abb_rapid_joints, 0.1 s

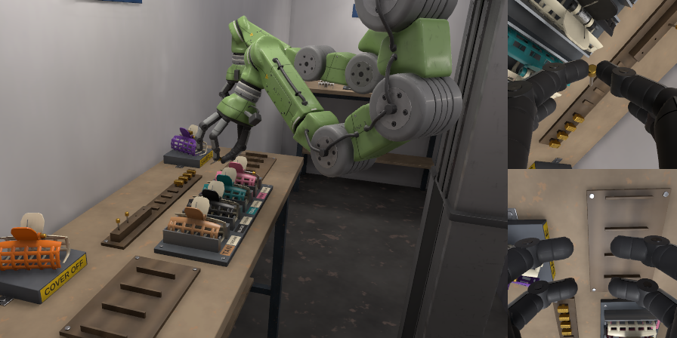R joints 29 11 69 30 125 141 -84, 524 -439 1032, 0 0 -100, -100 0 0, 26, tips 18 -21 131, 18 21 131, -18 20 130, -18 -20 130. L joints -42 -17 56 85 95 148 12, 442 5 1016, 37 19 -91, 66 64 40, 4, tips 18 10 146, 18 -10 146, -18 -40 147, -18 41 147. Torso joints 788. Base. Camera 127 899 1333, 23 -91 -35, -96 -26 4
T_ROB_R: MoveAbsJ [28.7,10.8,69.3,29.7,125.1,141.5,-83.8], vmax, fine, tool0;
T_ROB_R: g_MoveTo 25.8;
T_ROB_R: Set_thumb [18.4,-20.7,130.9];
T_ROB_R: Set_index [18.4,21.0,130.9];
T_ROB_R: Set_middle [-18.4,20.4,130.1];
T_ROB_R: Set_ring [-18.4,-20.4,130.3];
T_ROB_L: MoveAbsJ [-41.7,-16.9,56.0,84.8,95.4,147.7,12.4], vmax, fine, tool0;
T_ROB_L: g_MoveTo 3.9;
T_ROB_L: Set_thumb [17.8,9.5,146.4];
T_ROB_L: Set_index [18.4,-10.4,146.5];
T_ROB_L: Set_middle [-18.4,-40.4,147.0];
T_ROB_L: Set_ring [-18.4,41.2,147.0];
Set_torso [788.1];
Set_base [0.0,0.0,0.0];

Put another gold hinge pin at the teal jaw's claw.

T_ROB_R: MoveAbsJ [28.7,10.8,69.2,29.8,125.2,141.4,-83.8], vmax, fine, tool0;
T_ROB_R: Set_thumb [18.4,-21.1,131.2];
T_ROB_R: Set_index [18.4,21.0,131.3];
T_ROB_R: Set_middle [-18.4,20.6,130.2];
T_ROB_R: Set_ring [-18.4,-19.7,130.2];
T_ROB_L: MoveAbsJ [-48.5,-19.8,48.1,98.6,96.3,145.1,32.9], vmax, fine, tool0;
T_ROB_L: g_MoveTo 0.0;
T_ROB_L: Set_thumb [18.0,4.9,144.5];
T_ROB_L: Set_index [18.4,-2.8,143.3];
T_ROB_L: Set_middle [-18.4,-40.7,147.0];
T_ROB_L: Set_ring [-18.4,41.5,147.0];
Set_base [-0.2,0.0,0.0];
